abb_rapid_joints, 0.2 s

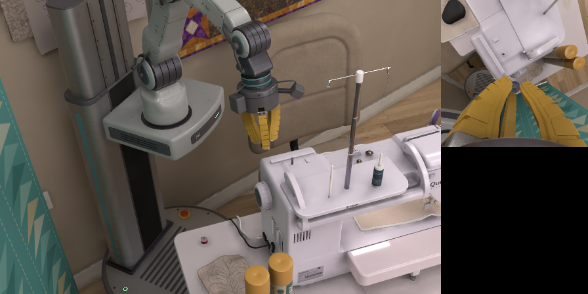R joints 25 22 87 62 124, 474 -191 369, 15 -7 -99, 51 -85 14, 15. Torso joints 504. Camera 890 -1065 1144, -41 66 -63, 88 48 -6
MoveAbsJ [24.8,21.5,87.3,61.8,123.8], vmax, fine, tool0;
g_MoveTo 15.0;
Set_torso [503.9];

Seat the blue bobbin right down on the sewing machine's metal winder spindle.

MoveAbsJ [21.1,30.2,74.5,72.0,121.8], vmax, fine, tool0;
g_MoveTo 5.8;
